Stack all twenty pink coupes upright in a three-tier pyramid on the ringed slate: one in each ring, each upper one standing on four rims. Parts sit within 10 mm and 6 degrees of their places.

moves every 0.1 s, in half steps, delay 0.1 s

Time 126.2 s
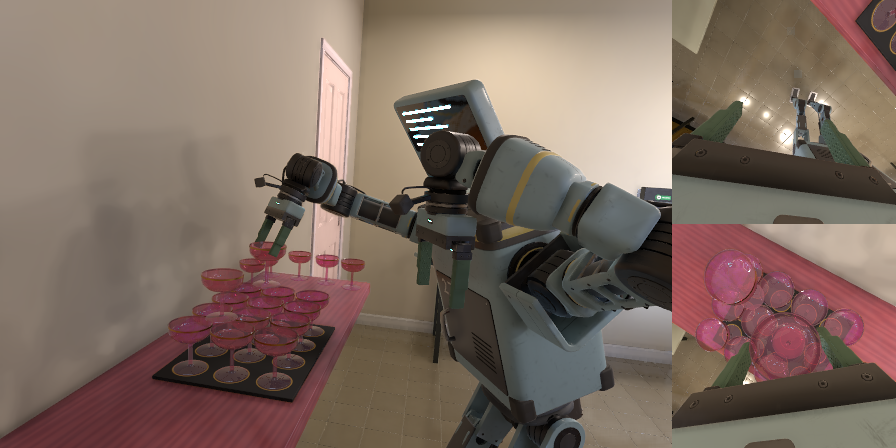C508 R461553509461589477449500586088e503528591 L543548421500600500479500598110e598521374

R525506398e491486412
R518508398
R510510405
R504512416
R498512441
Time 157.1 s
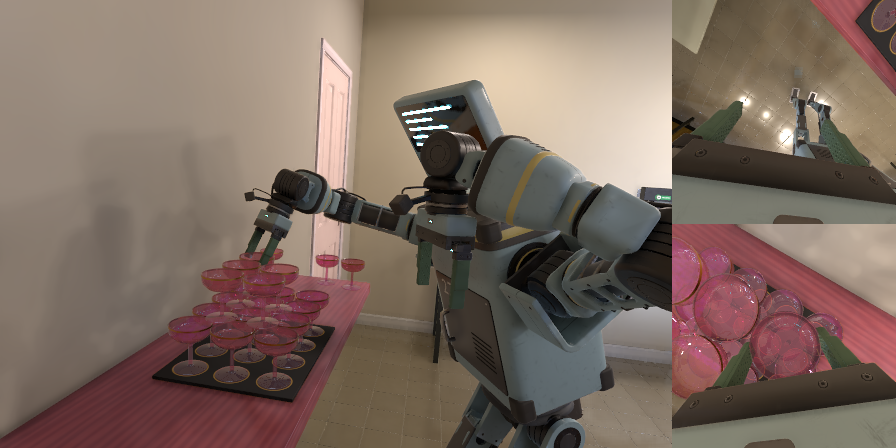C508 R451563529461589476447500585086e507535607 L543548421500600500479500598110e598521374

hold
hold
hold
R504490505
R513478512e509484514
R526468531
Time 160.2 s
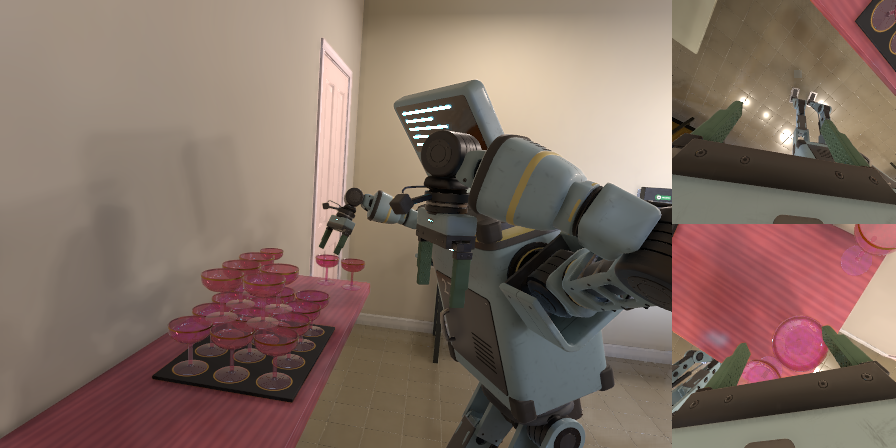C508 R499582657460589477451500587101e594554658 L543548421500600500479500598110e598521374

R504502516
hold
hold
R500500500
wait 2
R492514496
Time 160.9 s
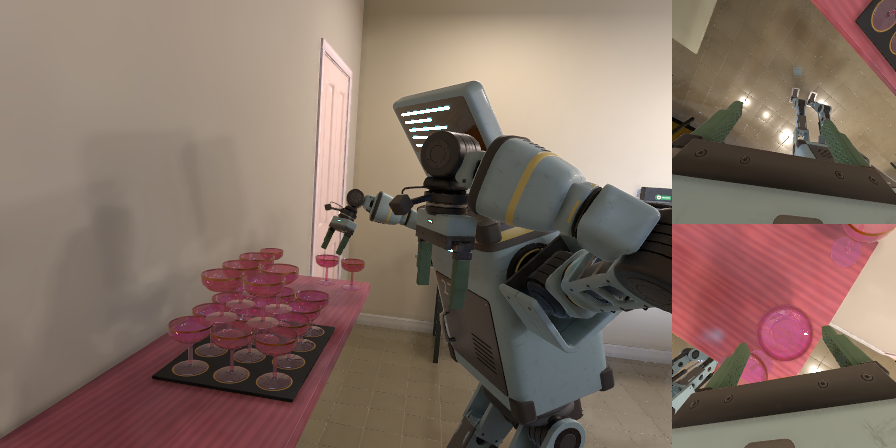C508 R500582661460589478451500587101e594554658 L543548421500600500479500598110e598521374

R487530492
R484536491
R484532491
R489524493
R494514496500502500481
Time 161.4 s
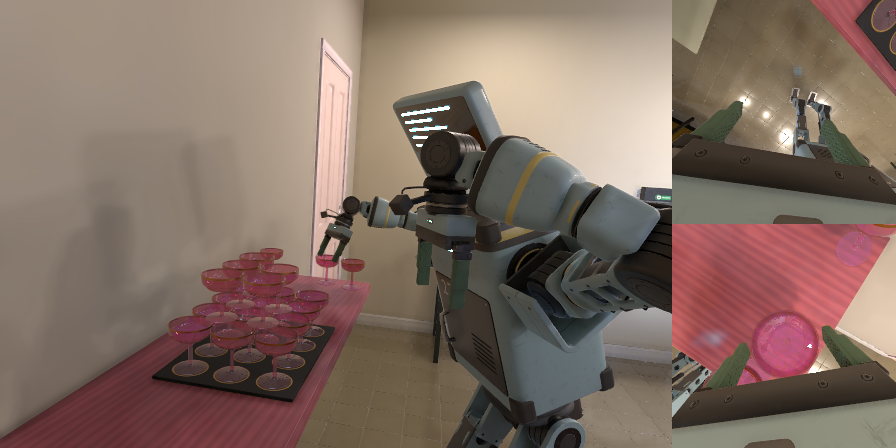C508 R496590659460589478451500587101e592554658 L543548421500600500479500598110e598521374

R497508499
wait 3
R500504500499500498493
R500504500499500498504
hold
hold
R499490498
R498476494
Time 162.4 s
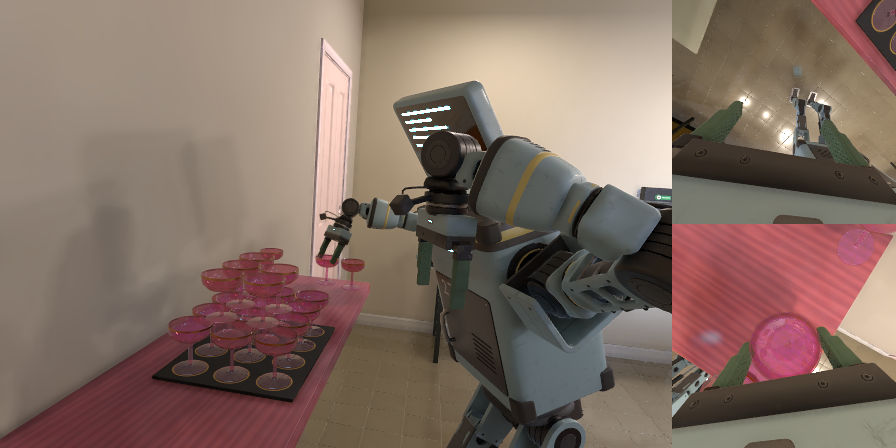C508 R496591658460589478452500587088e592554658 L543548421500600500479500598110e598521374

R496452476
R494436455
R491436433e477498502
R488444415e471500502
R487454405501498502500
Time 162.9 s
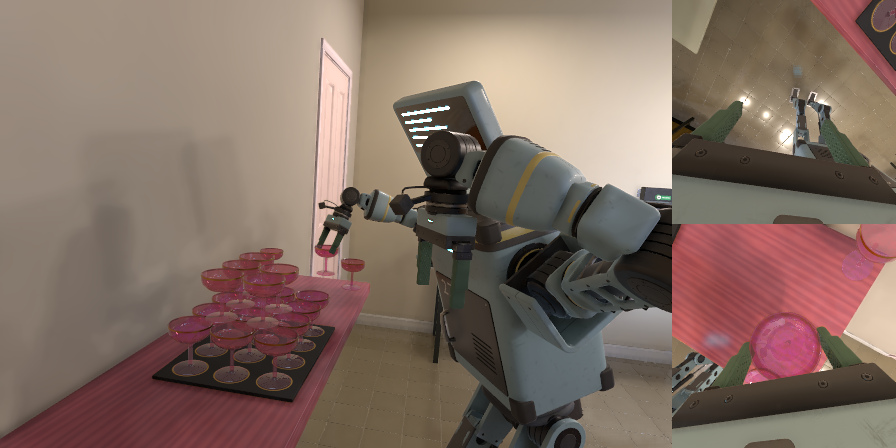C508 R494577647461589478452500588088e587553658 L543548421500600500479500598110e598521374

R485462401
R487470398
R486472397
R486474397500498500500
R485476399
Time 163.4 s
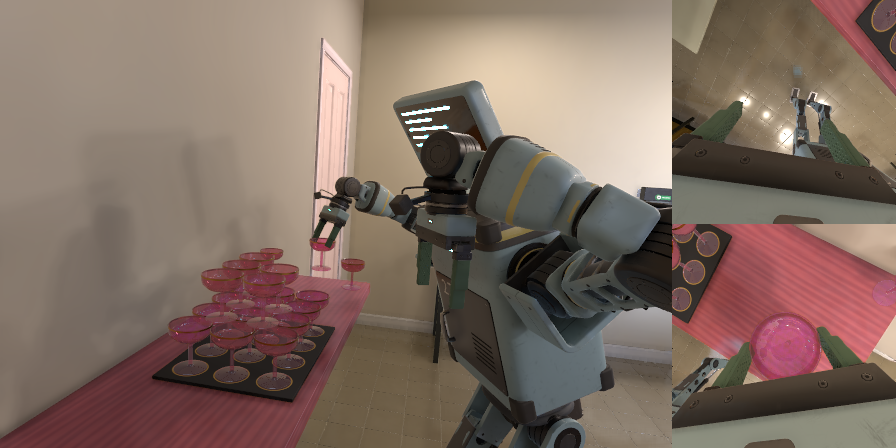C508 R490567619460589478451500587088e574549658 L543548421500600500479500598110e598521374

R484476397500498500500
R485478395
R485480395498498501500
R486482397
R484486397500498500500e412476464
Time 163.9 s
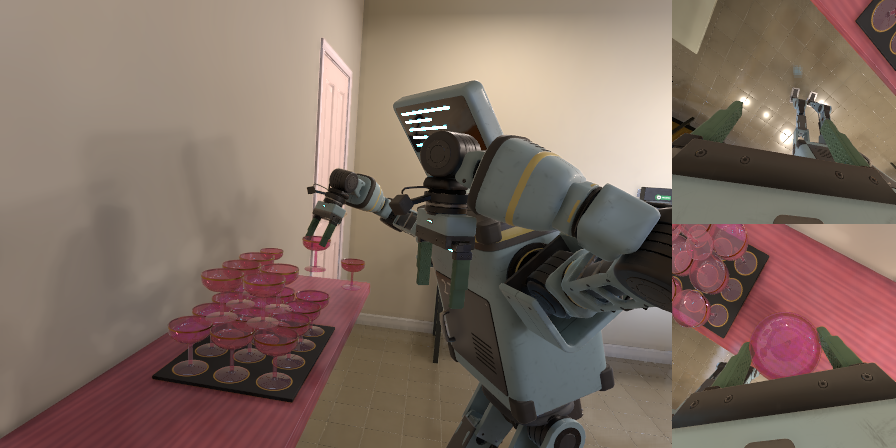C508 R486561590461589477449500586088e551544652 L543548421500600500479500598110e598521374

R483490395e414472457
R483490394500498500500e416472450
R485494393
R485494393
R483496395499498503500
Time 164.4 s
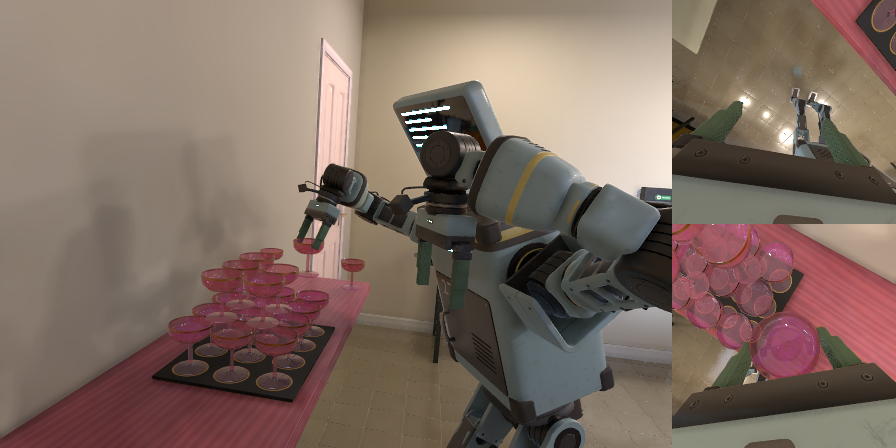C508 R481559560462589477448500586088e527537636 L543548421500600500479500598110e598521374

R483494395
R484494397e438476416
R484494404500500500500e449472418
R486494416
R491494439
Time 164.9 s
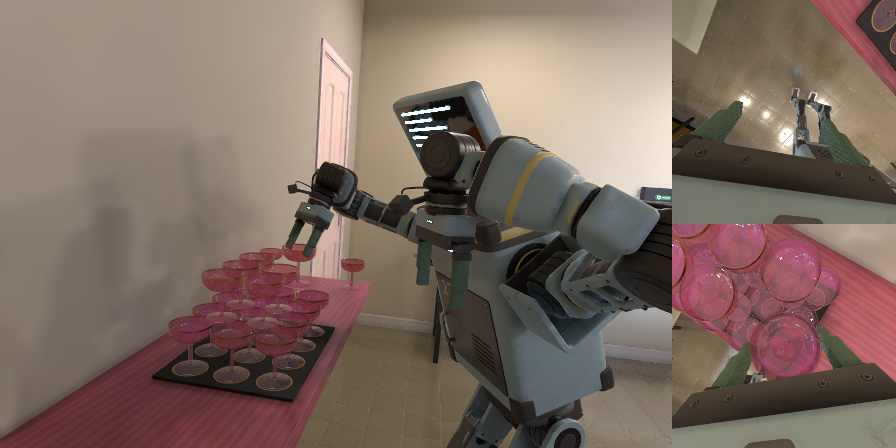C508 R476557532461589477448500585088e511531614 L543548421499600500479500598110e598521374

R496500465
R498498484
R499498496
hold
hold
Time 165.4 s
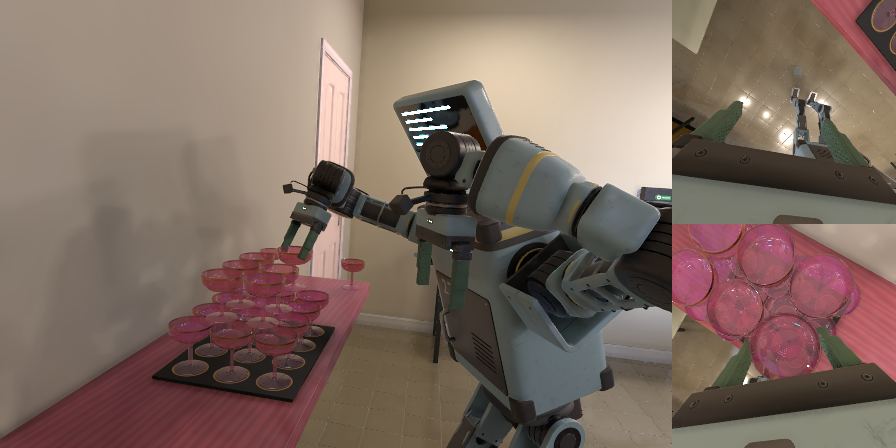C508 R475557525461589476447500585088e509530610 L543548421500600500479500598110e598521374

hold
R497512497
R494524494
R494528494
R496522495
R499514498
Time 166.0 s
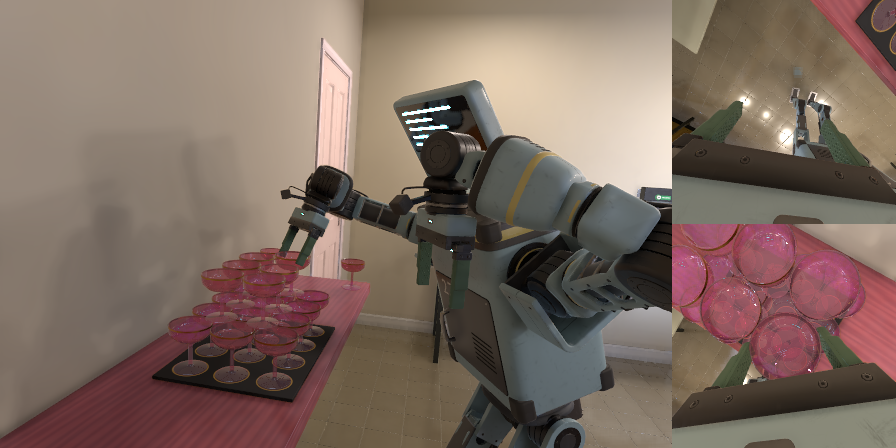C508 R474561524461589476447500585088e508533610 L543548421500600500479500598110e598521374

R502508499
R500504500
hold
hold
hold
R500500500500500500513
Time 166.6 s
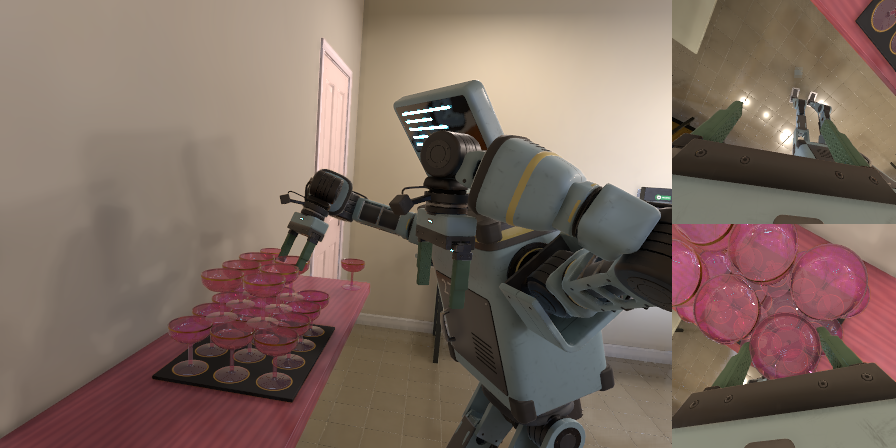C508 R474563524461589476447500585088e508534610 L543548421500600500479500598110e598521374

hold
hold
hold
R503496501
R508486505
R518474521
